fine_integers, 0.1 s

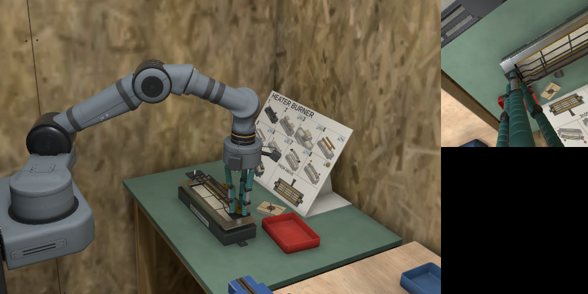R 559 -47 104, 0 0 -100, -21 98 0, 24. Base. Camera -110 -1090 826, 46 79 -40, 87 -49 3
55927,-4709,10442,-3337,31228,-33,2423,0,0,0

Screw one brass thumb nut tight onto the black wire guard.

56118,-4650,10542,4602,30988,-13,1488,0,3,0
